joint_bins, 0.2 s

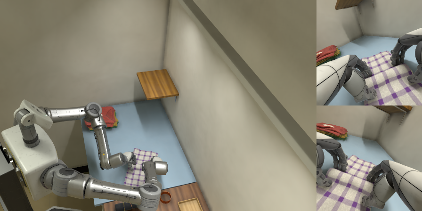R joints 68 63 -93 103 87 -19 17, 640 -202 825, -17 24 -96, 78 63 2, 51, tips 13 19 134, 25 85 135, 6 86 135, -11 87 131. L joints 79 9 -99 100 43 -99 165, 566 -119 827, 22 -19 -96, -70 -72 -2, 43, tips 14 -21 134, 25 -79 135, 7 -81 135, -11 -82 131. Torso joints 716. Base. Camera -132 -1042 2435, 50 54 -68, 77 -63 7

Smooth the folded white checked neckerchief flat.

128 128 128 128 128 128 128 132 128 123 128 128 130 128 128 129 128 128 128 128 128 128 128 128 128 128 128 108 128 134 129 129 124 129 128 127 129 128 128 128 128 128 128 128
